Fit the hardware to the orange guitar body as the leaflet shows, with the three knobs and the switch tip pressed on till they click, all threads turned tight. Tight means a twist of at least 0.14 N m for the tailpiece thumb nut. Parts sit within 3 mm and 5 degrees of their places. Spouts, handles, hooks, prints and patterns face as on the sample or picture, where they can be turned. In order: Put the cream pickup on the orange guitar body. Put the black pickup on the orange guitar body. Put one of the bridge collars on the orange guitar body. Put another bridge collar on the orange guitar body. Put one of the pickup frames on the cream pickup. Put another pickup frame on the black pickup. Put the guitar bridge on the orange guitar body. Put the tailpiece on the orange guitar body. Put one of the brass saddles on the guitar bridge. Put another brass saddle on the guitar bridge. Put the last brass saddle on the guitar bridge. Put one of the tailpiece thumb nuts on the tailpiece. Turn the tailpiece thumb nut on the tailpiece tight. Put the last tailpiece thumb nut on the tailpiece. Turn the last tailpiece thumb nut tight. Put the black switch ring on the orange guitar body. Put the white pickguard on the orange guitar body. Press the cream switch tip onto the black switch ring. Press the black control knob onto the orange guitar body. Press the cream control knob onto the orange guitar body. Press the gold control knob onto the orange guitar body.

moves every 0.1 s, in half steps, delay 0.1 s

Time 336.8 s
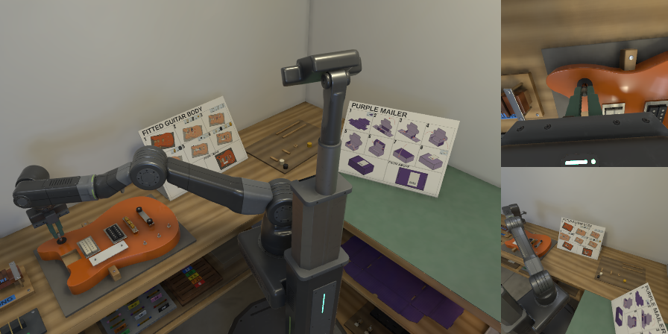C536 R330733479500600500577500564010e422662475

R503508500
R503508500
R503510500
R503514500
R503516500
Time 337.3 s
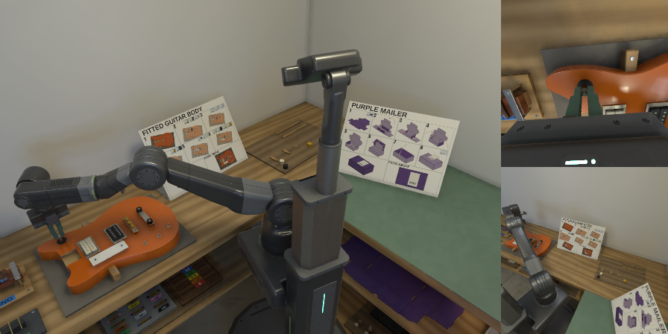C536 R330734479499600500577500564010e422662475

R503500500
hold
hold
hold
hold
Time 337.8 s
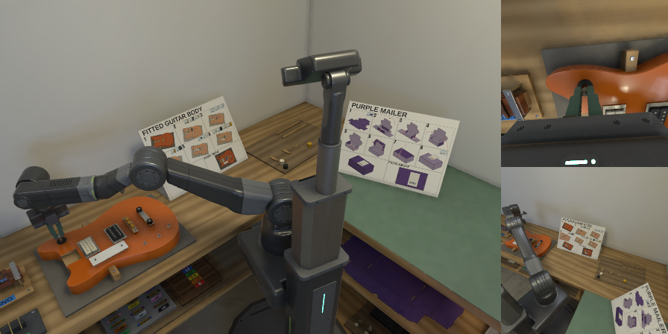C536 R330734479500600500577500564010e422662475

hold
hold
R504502499
R506504500
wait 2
R501500501
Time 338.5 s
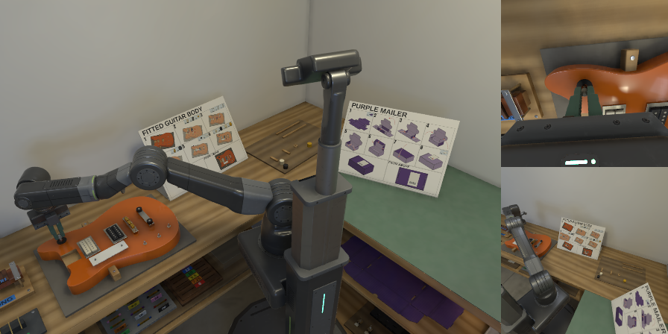C536 R330734479500600500577500564010e422662475

R500500503
hold
R499498501500500500500
hold
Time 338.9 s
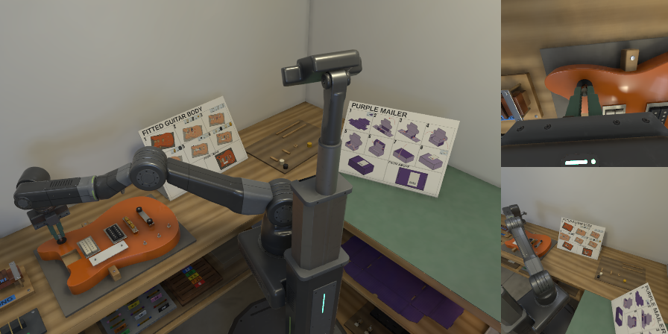C536 R330734479500600500577500564010e422662475

R499498499
hold
R501498499
hold
R503500500
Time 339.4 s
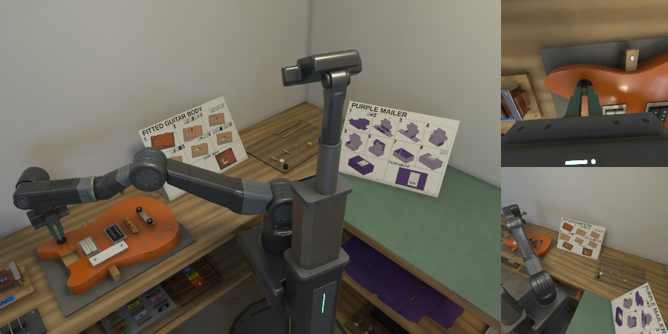C536 R330734479501600500577500564010e422663475

R503504500
R501506501
R501508501
R501510501
